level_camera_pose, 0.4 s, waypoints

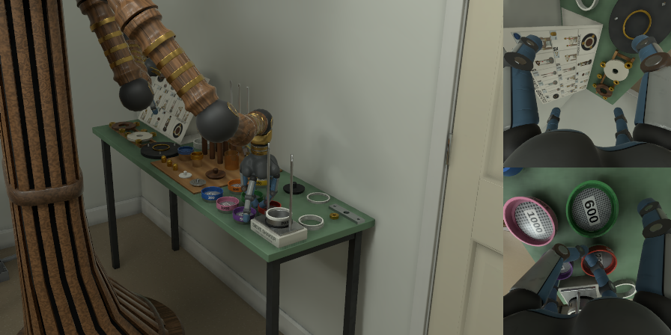R 28 919 1960, 0 100 0, 93 0 -36, 0, tips 0 -10 178, 117 0 176, 0 7 177, -117 0 176. L -390 705 2575, 19 82 54, 11 53 -84, 195, tips 0 110 179, 110 0 179, 0 -110 179, -110 0 179. Base. Camera 951, 0 37 93, 100 0 0
R507730740500600500593500464000t500500500i500500500m500500500r500500500 L402676894519582554511553416195t500500500i500500500m500500500r500500500 B500500500

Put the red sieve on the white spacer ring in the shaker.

R507728740500600500594500465001t500511493i498500501m500485491r502500501 L403676894519582554512552416195 B499499500
